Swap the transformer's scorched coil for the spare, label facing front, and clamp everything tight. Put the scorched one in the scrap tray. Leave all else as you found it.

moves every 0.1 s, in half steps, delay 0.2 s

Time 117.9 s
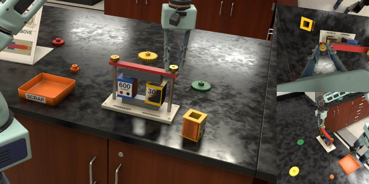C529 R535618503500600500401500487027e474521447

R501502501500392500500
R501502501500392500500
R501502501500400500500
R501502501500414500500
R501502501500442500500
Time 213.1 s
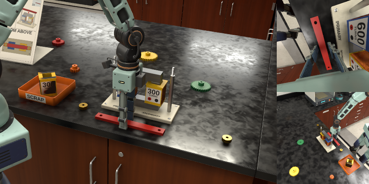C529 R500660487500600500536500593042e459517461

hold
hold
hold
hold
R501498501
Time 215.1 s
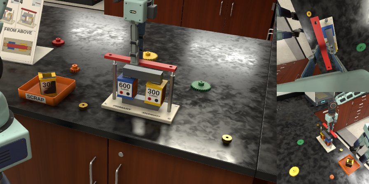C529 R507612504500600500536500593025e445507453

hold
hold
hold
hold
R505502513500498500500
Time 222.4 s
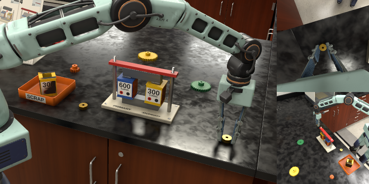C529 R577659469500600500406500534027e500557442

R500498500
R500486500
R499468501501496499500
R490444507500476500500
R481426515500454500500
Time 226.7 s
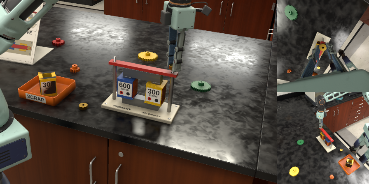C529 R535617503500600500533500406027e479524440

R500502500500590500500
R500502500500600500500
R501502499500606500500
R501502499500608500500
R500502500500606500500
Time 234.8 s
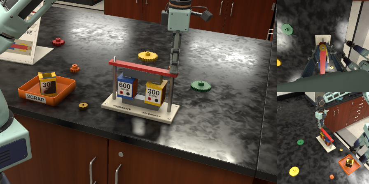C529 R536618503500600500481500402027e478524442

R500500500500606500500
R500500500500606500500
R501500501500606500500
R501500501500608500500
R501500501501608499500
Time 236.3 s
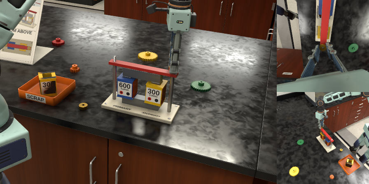C529 R535618503499600500512500599027e466520459

R504500498499610499500
R503500497499606499500
R503500497500608497500
R503500497499608499500
R503498497499606499500
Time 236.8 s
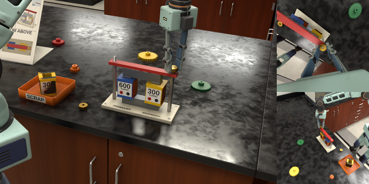C529 R535618504499600501591500542027e462521464

R503498497499592499500
R501498496499574499500
R500498497499544499500
hold
hold
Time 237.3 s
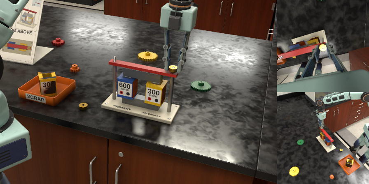C529 R535618504499600501592501460027e459523470

R500498497499500499515
hold
hold
hold
R500502500500494500500
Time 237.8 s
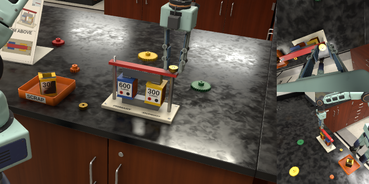C529 R536618503500600500590500457040e459523470

R500502500500466500500
R500500500500436500500
R500500500499412501500
R500500500499400501500
R501500501500392500500
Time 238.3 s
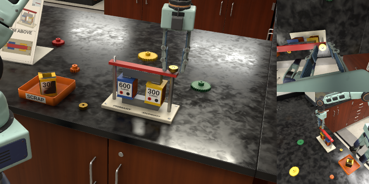C529 R536618503500600500599500490042e459522469

R500500500500392500500
R499500499500394500500
R500500500499394501500
R500500500499392501500
R500500500500392500500
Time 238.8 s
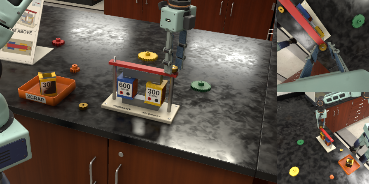C529 R535618503500600500561500579042e463521463

R501500499501390501500
R500500500499392501500
R501502501499394501500
R500500503500392500500
R501500499500394500500
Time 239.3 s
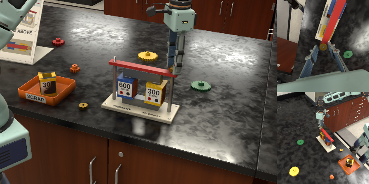C529 R536618503500600500463500593042e467520457

R499498499500394500500
R500500500499394501500
R500500500499394501500
R500502500500392500500
R500500500500392500500
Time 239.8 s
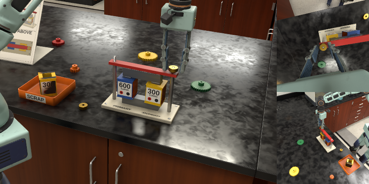C529 R536618503500600500402500517042e470521452

R500500500500392500500e522506474
R500500500499392501500
R501500499499394501500
R500500500500394500500
R499500501501392501500
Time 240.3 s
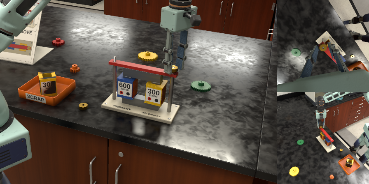C529 R536618503500600499434500425042e475522446

R500500500501394501500
R500502500500408500500
R500500500500428500500
R500500500500460500500
R501500499500486500500
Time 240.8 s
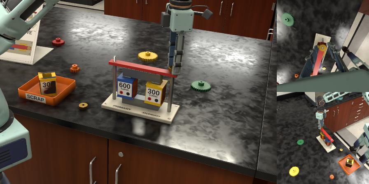C529 R536618503500600500523500403042e479524440

hold
R499500501
hold
hold
R500500500500500500460
R500500500500500500460
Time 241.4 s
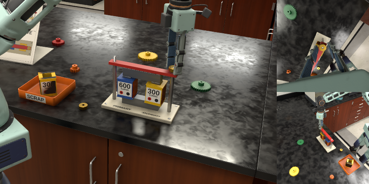C529 R536618503500600500534500406042e480525439

R500500500500500500460
R500500500500500500464
hold
hold
hold
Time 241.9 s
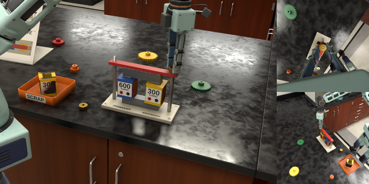C529 R535618503500600500534500406027e480525440

hold
R501500499500518500500
R501500499500550500500
R501500499500578500500
R501500499500596500500
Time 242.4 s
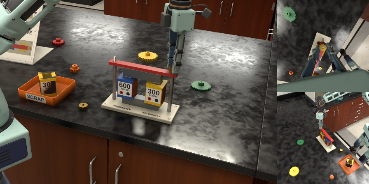C529 R535618503500600500524500403027e480525440

R501500499500606500500
R500500500500608500500
R500500500500608500500
R500500500500606500500
R501500501500608500500
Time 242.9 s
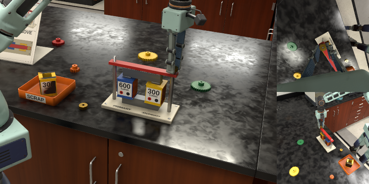C529 R535618503500600500436500423027e476522445

R501500501500610500500
R501500501499606499500
R501500501499606499500
R503500500501608499500
R503500500501608499500
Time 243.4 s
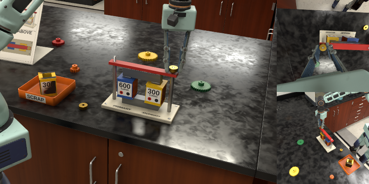C529 R535618503500600500401500515027e472521450

R503500500499608499500
R503500500499608499500
R503500500500608497500
R503500500500608497500
R503500500500608497500
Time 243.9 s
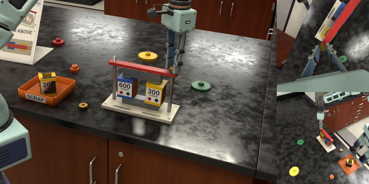C529 R535619503499600500462500592027e468520456

R504500498499606499500
R504500498499606499500
R504500498500608497500
R503500497499608499500
R503500497499608499500
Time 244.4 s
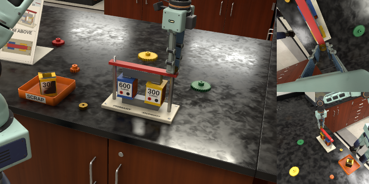C529 R535619503499600500559500581027e464521462

R503500497499606499500
R503500497499608499500
R503498497499600499500
R503498497499584499500
R500498497499558499500
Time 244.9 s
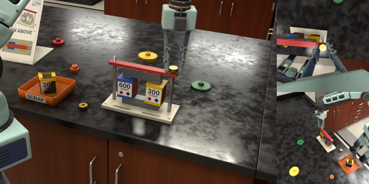C529 R535619504499600501600501491027e461522468

R500498497499526499500
R500498497499506499500
hold
hold
R500498497499500499515
hold
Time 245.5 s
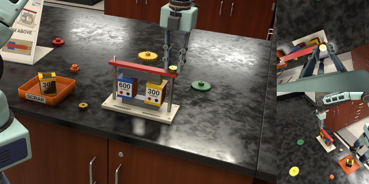C529 R535619504499600501590501457027e459523470

hold
hold
R500502500500480500500
R500502500500450500500
R500500500500422500500
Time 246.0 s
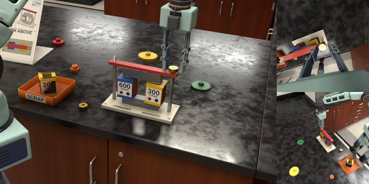C529 R536618503500600500590500457042e459523471

R500500500500402500500
R500500500499396501500
R500500500499394501500
R501500501500392500500
R500500500500394500500
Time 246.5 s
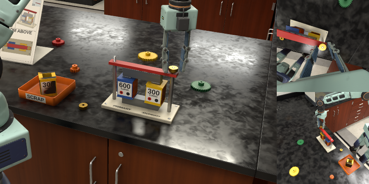C529 R536619503500600500596500529042e461522466

R500500500500394500500
R500500500499392501500
R500500500499394501500
R500500500501392501500
R500500500501392501500
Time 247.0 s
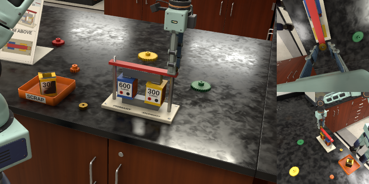C529 R536619503500600500525500597042e465520460

R500500500500392500500
R500500500499394501500
R500500500499394501500
R500500500500394500500e516502474
R500500500500392500500
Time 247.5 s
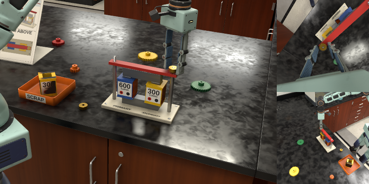C529 R536619503500600500429500571042e469520455

R500500500500394500500
R500500500500392500500
R500500500500392500500
R500500500500394500500
R500502500500392500500
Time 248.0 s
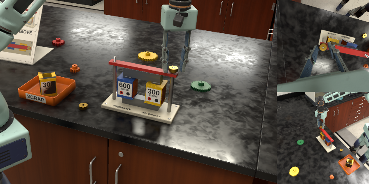C529 R536619503500600500403500476042e473521449

R500502500499394501500
R500500500499394501500
R500500500500394500500
R500500500500400500500
R500500500500414500500
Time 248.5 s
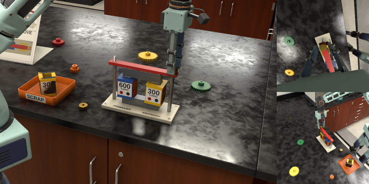C529 R536619503500600500469500405042e477523443

R500500500500440500500
R500500500500474500500
hold
hold
R500500500500502500460
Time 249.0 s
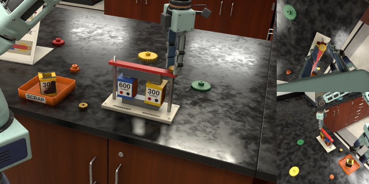C529 R535619503500600500534500406042e480525440

R500500500500502500460
R500500500500500500460
R500500500500500500465
hold
hold
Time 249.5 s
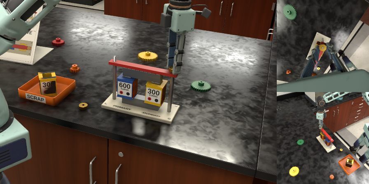C529 R535619503500600500534500406028e480525440

R501500499500506500500
R501500499500534500500
R501500499500564500500
R501500499500588500500
R501500499500602500500
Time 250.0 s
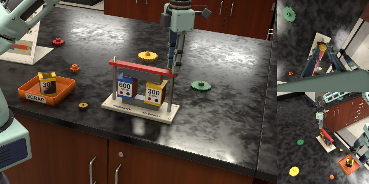C529 R535619503500600500523500403027e479524441

R500500500501606499500
R500500500501608499500
R500500500501608499500
R500500500501606499500
R501500501500606500500
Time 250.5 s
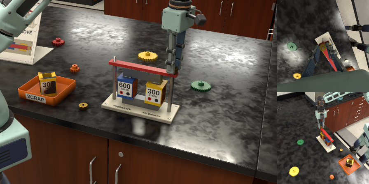C529 R535619503500600500435500424027e475522446

R501500501499608499500
R501500501500606497500
R503500500500606497500
R503500500500608497500
R503500500500608497500
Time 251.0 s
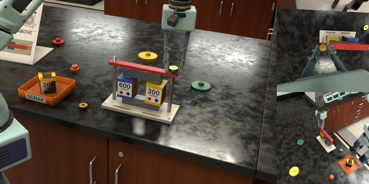C529 R535619503499600500401499515027e471521451

R503500500500608497500
R503500500499606499500
R503500500499608499500
R503500500500608497500
R504500498499606499500
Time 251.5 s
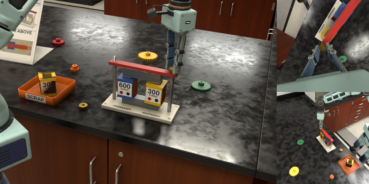C529 R535619503499600500462499592027e467520457

R504500498499608499500
R504500498499608499500e489502514
R504500498499608499500
R503500497499608499500
R503500497499608499500
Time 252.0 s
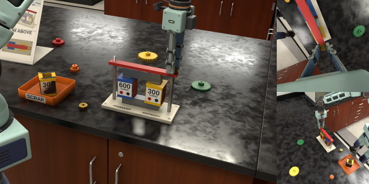C529 R535619503499600501559500581027e464521462

R503500497499610499500
R503500497499608499500
R503500497499594499500
R503500497499574499500
R500500497499544499500
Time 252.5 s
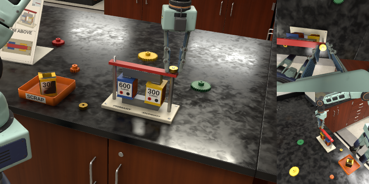C529 R535619504499600501600501492027e461522468

hold
hold
hold
R500500497499500499515
hold
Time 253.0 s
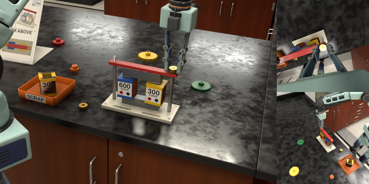C529 R535619504500600501590501457027e459523470

hold
R500500500
hold
hold
R499500501500480500500
R499500501500448500500
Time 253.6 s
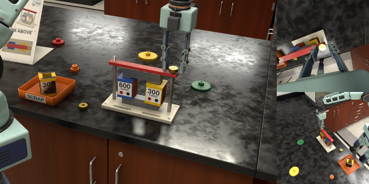C529 R536619503500600500590500457042e459523470

R500500500499422501500
R501500499499404501500
R500500500500394500500
R500500500500394500500
R500500500499392501500
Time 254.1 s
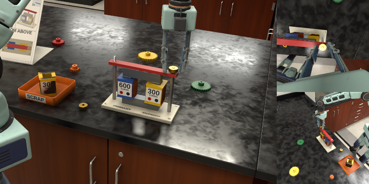C529 R536619503500600500599500511042e461522467

R503500500499392501500
R500500500500392500500
R500500500501392501500
R500500500500392500500
R500500500500392500500
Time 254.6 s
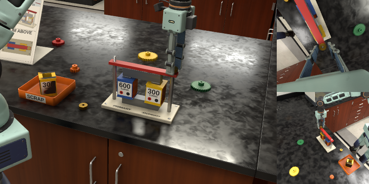C529 R536619503500600500543500590042e464521461

R499500501499392501500
R500500500499390501500
R500502500499390501500
R501500499500392500500
R500500500500394500500
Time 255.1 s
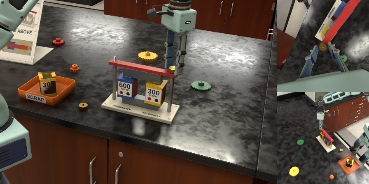C529 R536619503500600500444500583042e468520455

R500500500500392500500
R500500500499392501500
R500500500499392501500
R500500500500394500500
R500500500500392500500
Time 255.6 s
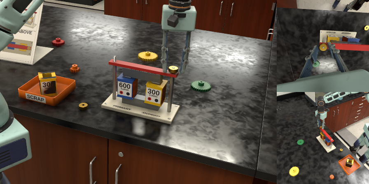C529 R536619503500600500400500493042e472521450

R500500500500398500500
R500502500499414501500
R500500500499442501500
R500500500501474501500
hold
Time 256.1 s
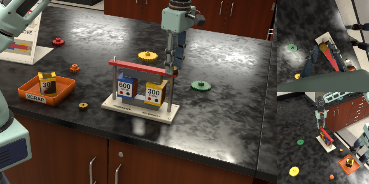C529 R536619503500600500447500415042e476523445

R500500500500500500500
hold
R500500500500500500460
R500500500500500500460
R500500500500500500460
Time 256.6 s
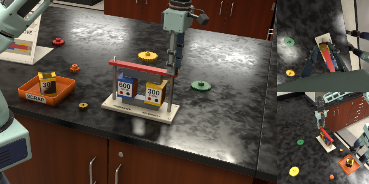C529 R536619503500600500458500409042e477523444

hold
hold
hold
R500500500500518500500
R500500500500548500500
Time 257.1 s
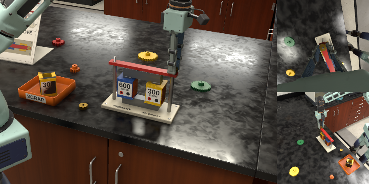C529 R536619503500600500458500409027e477523444

R500500500500574500500
R500500500501592499500
R500500500501600499500
R501500501500602500500
R501500501500604500500
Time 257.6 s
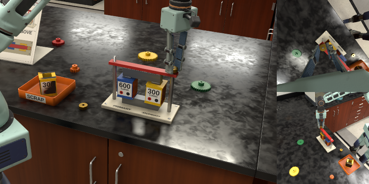C529 R535619503500600500419500442027e474522447

R501500501500602497500
R501500501499604499500
R501500501499604499500
R504500501500602497500
R504500501500602497500
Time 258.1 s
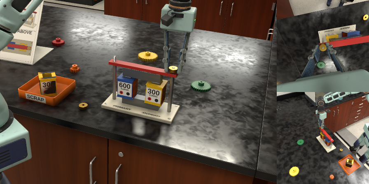C529 R535619503499600500407499536027e470521452

R504500501500602497500
R504500501500602497500
R504500501500604497500
R506500500500606497500
R504500498500604497500
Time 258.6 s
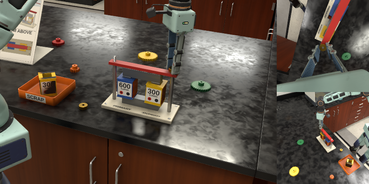C529 R535619503499600500477499597027e467521458

R504500498499604499500e489500514
R504500498499596499500
R504500498499584499500
R503500497499556499500
R503500497499526499500
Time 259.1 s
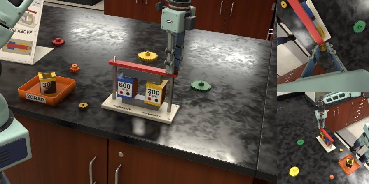C529 R535619504499600501567500575027e464521462

hold
hold
R503500497499520499500
R503500497499534499500
R503500497500526500500
